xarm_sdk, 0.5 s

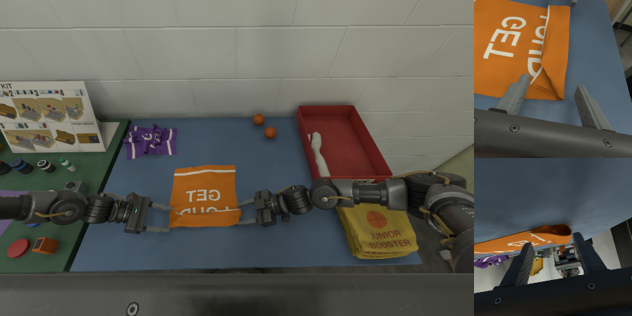R 362 -16 833, -2 84 -55, -100 -3 0, 56. L 344 245 834, 2 -84 -55, -100 -3 0, 64. Base. Head 0 54. Camera 123 0 1510, 58 0 -81, 0 -100 0
right.set_servo_cartesian([362.3, -15.7, 833.5, 179.8, 56.7, -88.7])
right.set_gripper_position(432)
left.set_servo_cartesian([344.5, 244.6, 833.7, -179.8, -56.7, -88.6])
left.set_gripper_position(498)
base.move(0.0, 0.0, 0.0)
head.move(-0.1, 54.4)

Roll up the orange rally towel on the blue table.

right.set_servo_cartesian([361.0, -4.7, 816.8, 179.7, 55.9, -88.7])
right.set_gripper_position(509)
left.set_servo_cartesian([347.3, 237.8, 816.4, -179.8, -56.0, -88.7])
base.move(-0.2, 0.0, 0.0)
